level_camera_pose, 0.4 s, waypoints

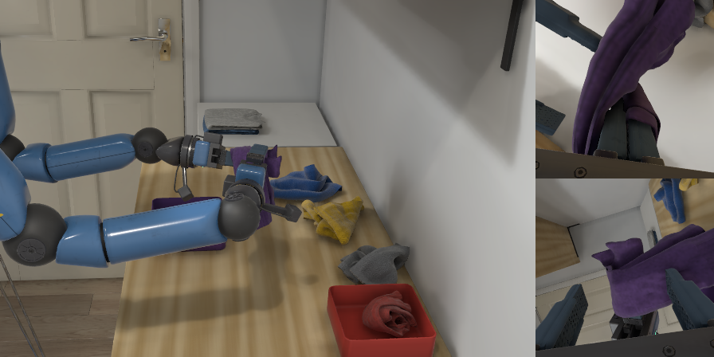R -3 551 1188, 13 9 99, -10 99 -7, 86. L -4 560 1251, 99 9 -12, 7 44 90, 6. Base. Camera 1590, 1 43 90, 100 -3 0
R499638547513509599490599493086 L499640563599509488507544590006 B500500500

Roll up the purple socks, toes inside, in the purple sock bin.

R501637558512509599490599493086 L499640563599509488505556582004
